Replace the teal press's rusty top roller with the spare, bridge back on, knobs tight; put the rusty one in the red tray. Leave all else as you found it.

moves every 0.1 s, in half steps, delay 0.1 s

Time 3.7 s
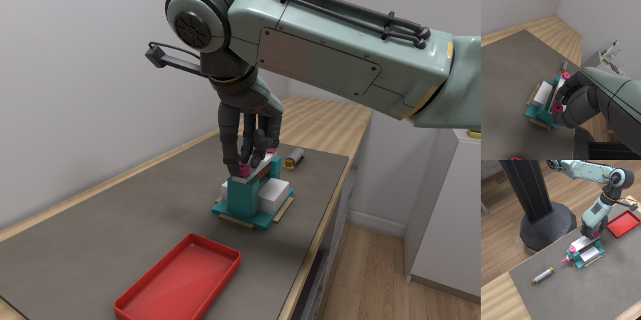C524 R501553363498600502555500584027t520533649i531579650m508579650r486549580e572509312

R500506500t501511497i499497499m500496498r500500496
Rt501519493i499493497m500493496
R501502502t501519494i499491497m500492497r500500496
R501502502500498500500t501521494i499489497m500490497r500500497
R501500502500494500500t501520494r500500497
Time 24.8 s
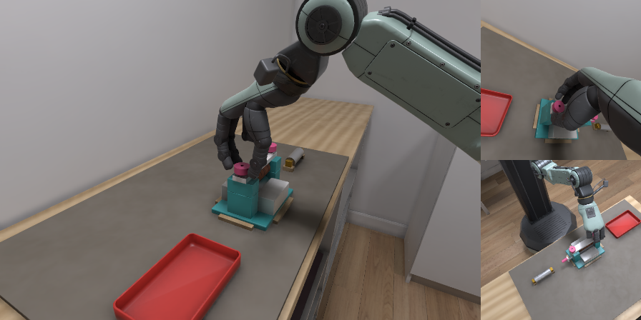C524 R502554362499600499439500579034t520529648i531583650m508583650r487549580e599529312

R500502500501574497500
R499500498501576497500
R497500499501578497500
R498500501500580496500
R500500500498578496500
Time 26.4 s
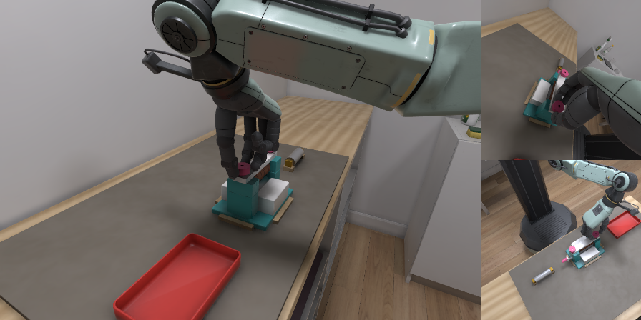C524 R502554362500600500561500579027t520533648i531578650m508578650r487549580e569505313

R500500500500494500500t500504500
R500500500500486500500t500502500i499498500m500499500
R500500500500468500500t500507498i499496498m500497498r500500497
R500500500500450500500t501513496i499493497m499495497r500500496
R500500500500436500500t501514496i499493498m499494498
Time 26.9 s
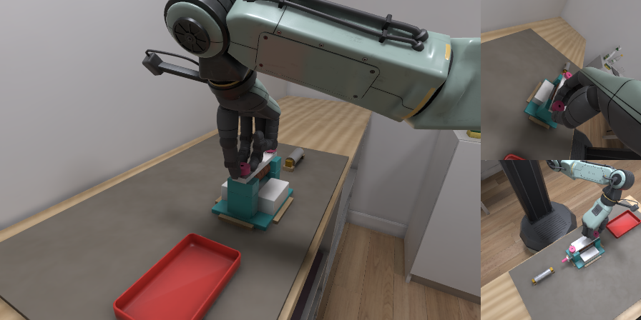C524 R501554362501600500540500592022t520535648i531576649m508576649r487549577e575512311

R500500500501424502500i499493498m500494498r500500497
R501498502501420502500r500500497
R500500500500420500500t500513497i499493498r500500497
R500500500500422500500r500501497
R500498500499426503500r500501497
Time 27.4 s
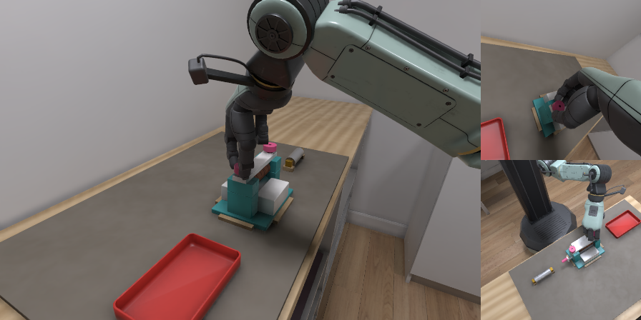C524 R501554362501600500466500594021t520536648i531576649m508575649r487549573e593526310

R500500500499428503500
R500500500500428500500r500501497
R500500500500428500500
R500500500500428500500
R500500500498430501500t500513496r500501498
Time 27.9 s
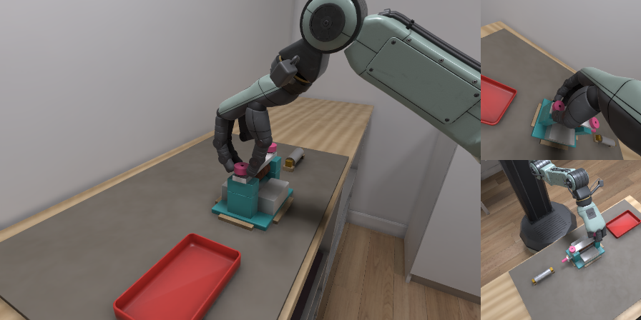C524 R502554363501600501414500550021t520536648i531576649m508575649r487551569e601529315

R500500500498430501500
R500500500498428501500
R499500498498428501500
R499500498500428500500
R499500498500426500500
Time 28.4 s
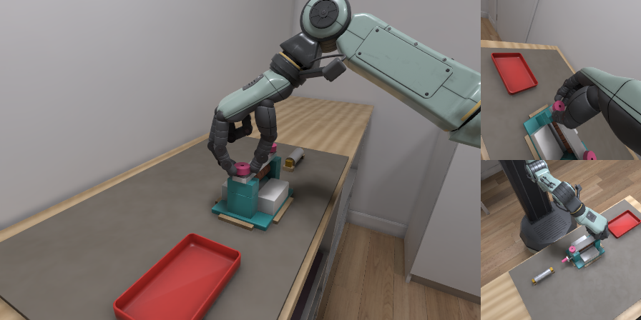C524 R501554363500600501401500484021t520535648i531575649m508575649r487551567e598524326

R499498498498422501500
R500500500498422501500
R500500500500424500500
R499498498500428500500
R499498498500434500500
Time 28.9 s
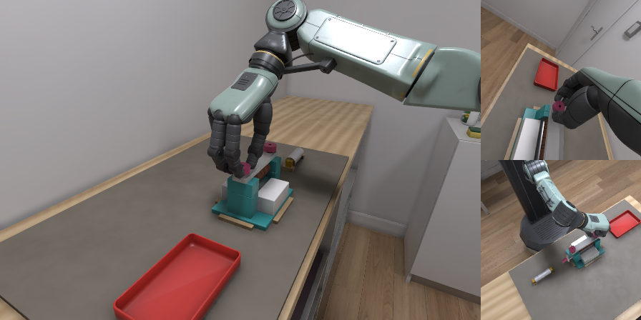C524 R501554363500600500438500421021t520535648i531575649m508575649r487551567e585509338

R499500498500440500500
R499500498499444498500
R501498497499452498500
R499500498502460499500
R501500497502468499500
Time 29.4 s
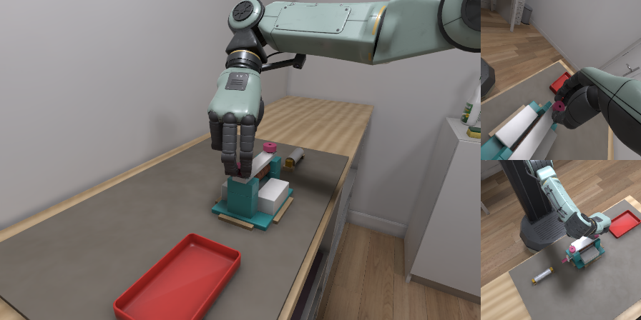C524 R501554363500600499480499402021t520535648i531575649m508575649r487551567e574492344

R502498499500476500500
R500500500500486500500
R499500498502494499500
hold
hold
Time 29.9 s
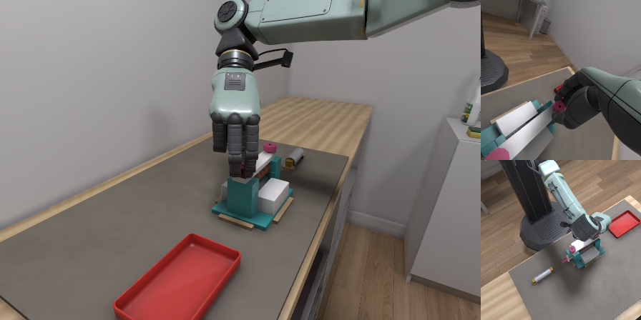C524 R501554363500600500496500400021t520535648i531575649m508575649r487551567e567479346

Rt500510497i499496499m500497499
R500500500500504500500t500503500i500499500m500499500
R500500500500514500500t500499500i500501500m500501500
R500500500502524499500
R500500500502534499500i500501500m500501500
R502500499500540500500t500499500i500501500m500501500
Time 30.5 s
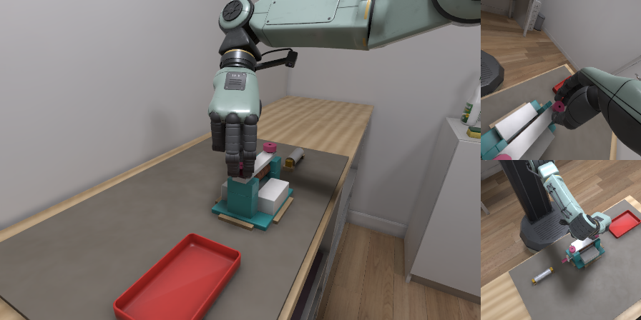C524 R501554362500600500486500401025t519533648i531576649m508576649r487551567e570487345

R502502499498546501500t501497500i500503500m500503500
R502502499498554501500t501497500i500504500m500503500
R500500500500560500500m500503500r500500501
R500500500500564500500t500499500i500503500m500503500r500498506
R500502500500572500500t500501500r500497508
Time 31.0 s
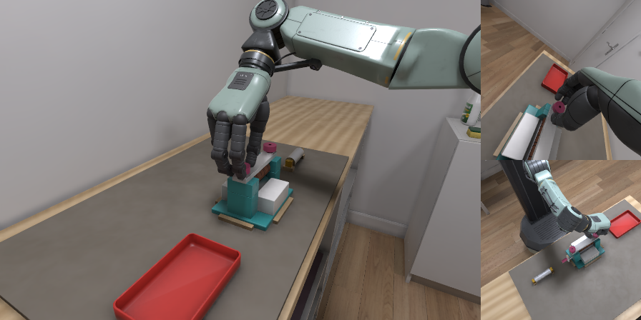C524 R501554362500600500442500419032t520529648i531580650m508580649r487551567e583507339

R500502500500576500500m500502500r500497508
R500500500501578502500i500501500r500499506
R500500500501578502500r500500504
R501502497502576499500
R499502498502574499500
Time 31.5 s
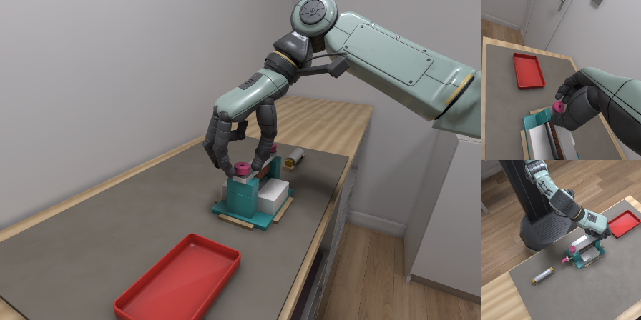C524 R502554363500600500401500485033t520530648i531582650m508583649r487548578e599525324

R497500499500572500500r500500501
R500500500500570500500t500499500
R500502500502570499500
R498502501502570499500
R498502501501572497500
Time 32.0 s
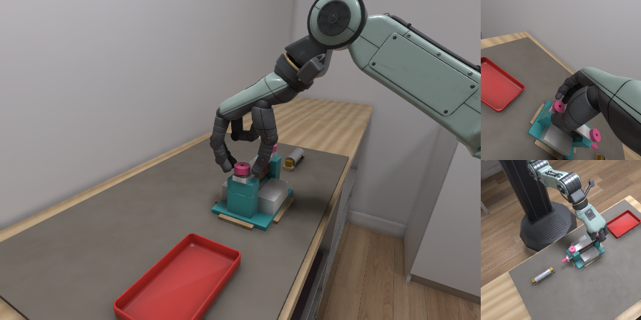C524 R502554362499600499415500552034t520529648i531582650m508583649r487548580e601529314

R500500500501572497500
R499500498501572497500
R499502498501574497500
R498500501501574497500
R498502501501576497500
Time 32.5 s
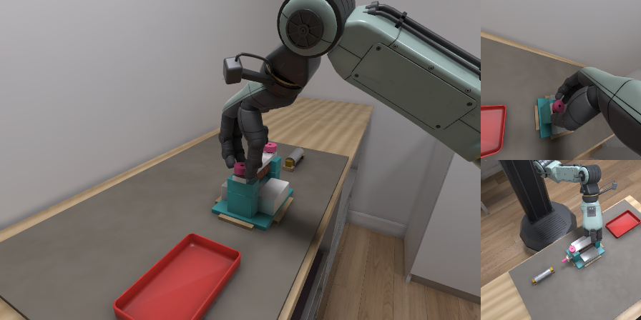C524 R502554362499600500469500595034t520529648i531582650m508583649r487548580e591525310

R498502501501580497500
R499500498500580496500
R499498498498578496500
R499498498499568498500
R500498500499556498500
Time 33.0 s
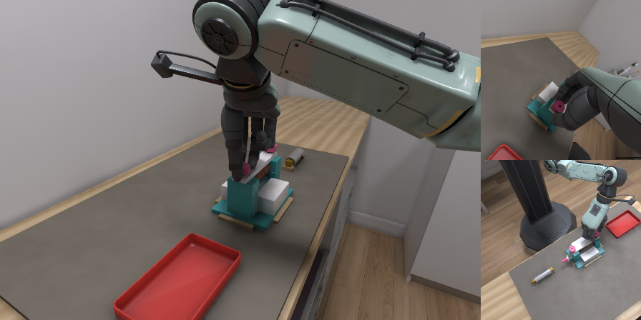C524 R501555362499600500536500593034t520529648i531582650m508583649r487548580e577514311

R500498500499536498500
R500498500499514498500
hold
hold
Ri500501500
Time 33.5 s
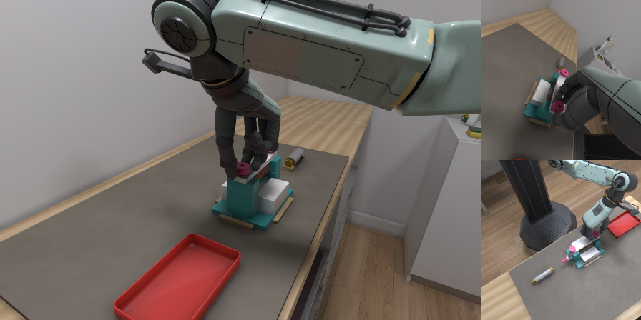C524 R501554362500600500561500579034t520529648i531583650m508583649r487548580e569505313

Rt500503500i500497500m500497500
R500498500t500504500i500496500m500496500
Rt500504500m500496500
R500500500500498500500t500504500i500496500m500496500
R500500500500494500500t500503500i500496500m500496500
R500500500500486500500t499500500i499501500m500501500
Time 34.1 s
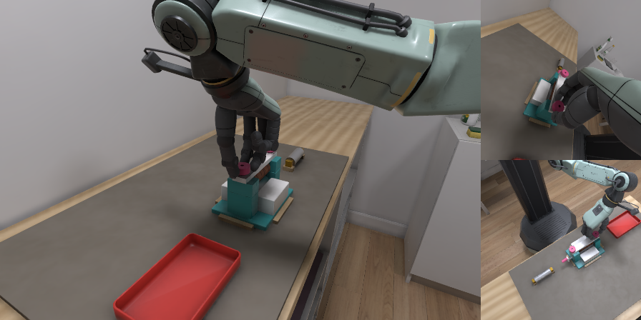C524 R501554362500600500560500580025t520534649i531578650m508577650r487548580e569505313

R500500500500468500500t500505498i499499499m500499499r500500499
R500500500500450500500t501511497i499496499m500496498r500500496
R502500499500434500500t501514497i499494499m500494498
R503500501501424502500t500512497r500500496
R501500502501422502500t500513497i499493498m499493498r500500497
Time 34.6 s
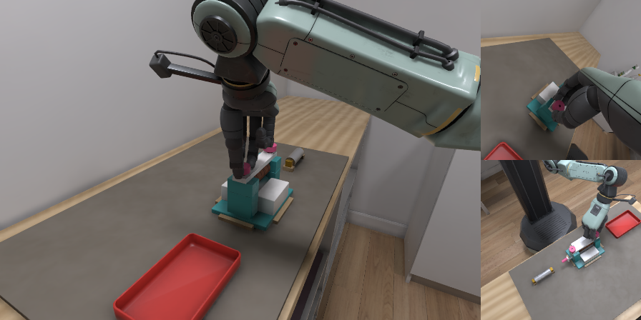C524 R501554362501600500519500598022t521536648i530577650m508577649r487548576e578515311

R501500502500420500500r500500497
R501500502500420500500r500501497
R500500500499424503500r500501497
R500500500499428503500
R501500502499428503500t499513496r500501497
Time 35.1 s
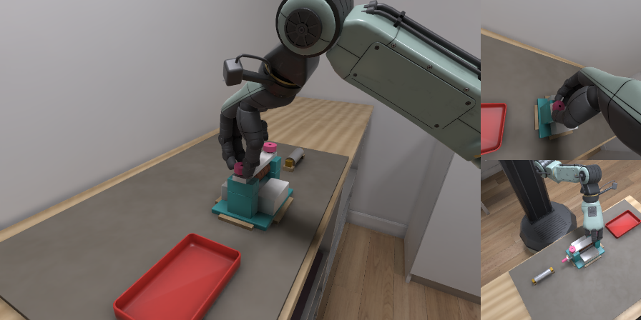C524 R501554362501600500447500585021t521536648i530576649m507576649r487549571e595527311

R500500500498428501500
R500500500498430501500
R500500500498430501500r500502498
R500500500498428501500
R500500500498428501500
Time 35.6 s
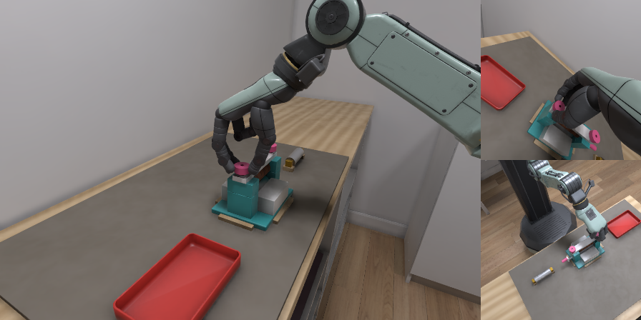C524 R502554362501600500403500524021t520536648i530576649m507576649r487552567e601528319

R500500500498428501500
R498500501500428500500
R498500501500426500500
R500500500498422501500
R500500500498422501500
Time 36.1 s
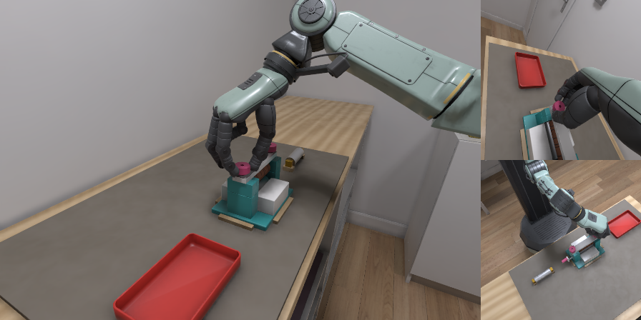C524 R502554362500600500411500454021t519536648i530576649m507576649r487552567e593519331

R498500501500424500500
R499500498500428500500
R499500498500434500500
R499500498499440498500
R499500498499444498500
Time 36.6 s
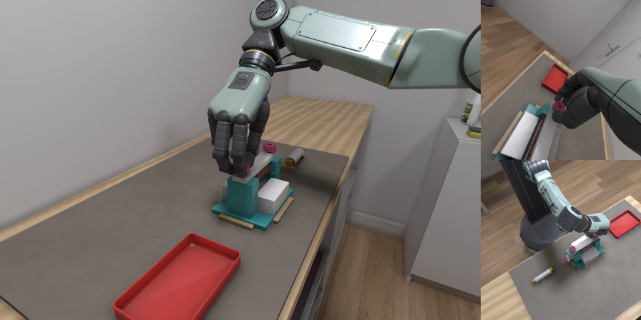C524 R502554363499600500459500409021t519535648i530576649m507575649r487552567e579501342

R499500498500452500500
R499500498502460499500
R499500498502468499500
R499500498502476499500
R499500498502486499500
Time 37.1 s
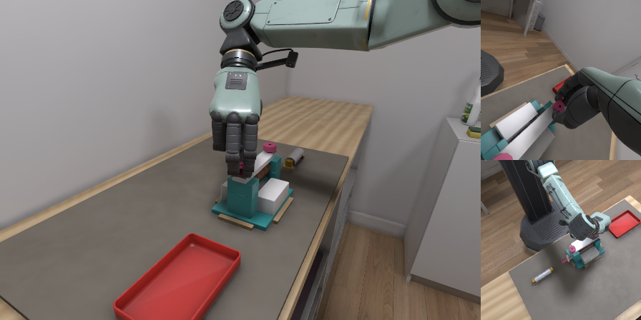C524 R502554363499600499492499400021t519535648i530576649m507575649r487552567e570485346

R499500498501494497500
hold
hold
Rm501495499
Rt500506498i500498499m500498499
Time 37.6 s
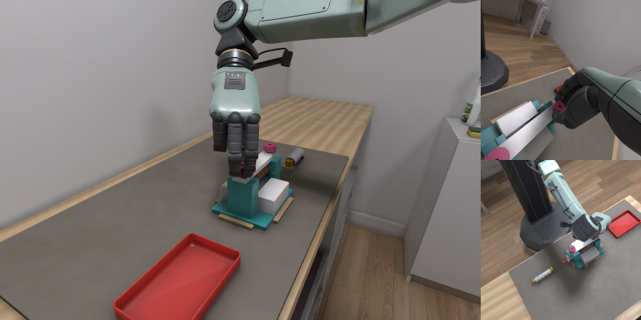C524 R501554363500600499497499400021t519535648i530576649m508575649r487552567e567478347

R499500498502504499500t500499500i500501500m499500500
R499500498502514499500m499500500
R499500498500524500500i500501500m500501500
R500502500500532500500t500500499i500501500m500502500
R502502499500540500500t500499500i500502500
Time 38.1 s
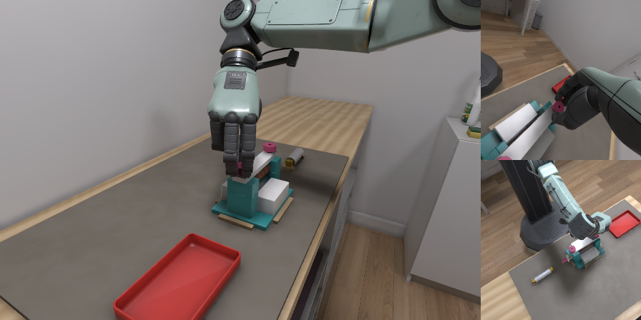C524 R501554362500600500483500401025t519533648i530577649m507576649r487552567e570486345

R502502499500548500500t501498500i500503500m500504500
R502500499500554500500t501498500m500503500
R500500500500560500500
R500502500501564502500i500501500m501502500r500498505
R500502500501570502500i500502500m501502500r500497507
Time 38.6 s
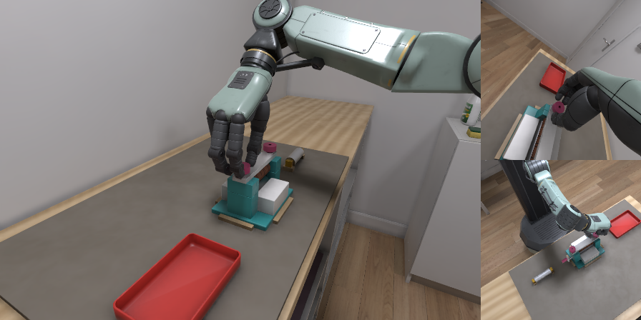C524 R501554362500600500437500422031t520530648i530580649m507580649r487552567e583506339

R502502499500576500500t500500501i500502501r500497509
R500500500500578500500r500499507
R500500500500576500500r500500505
R500500500500574500500r500500503
R500502500502572499500
